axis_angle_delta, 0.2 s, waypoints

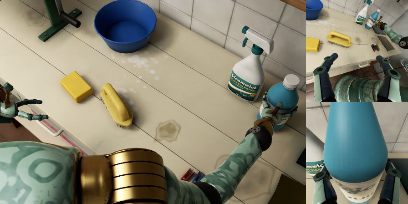R 347 -601 980, 74 -64 -19, -65 -76 -1, 77, tips 0 -45 97, 0 43 97. L 331 56 1078, 17 -89 -43, -85 -35 39, 67, tips 0 40 97, 0 -38 97. Camera -157 -186 1812, 55 -5 -84, -10 -99 -1

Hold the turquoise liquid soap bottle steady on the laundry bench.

right position: -0.4 2.1 1.5; rotation: -0.06 0.03 1.00 3.9; gripper: 6.3; thumb: 0.0 5.1 -0.6; index: 0.0 -6.4 -3.3
left position: -0.3 -1.4 0.4; rotation: 0.67 -0.60 -0.43 7.6; gripper: 5.9; thumb: 0.0 -0.6 0.0; index: 0.0 0.3 0.0
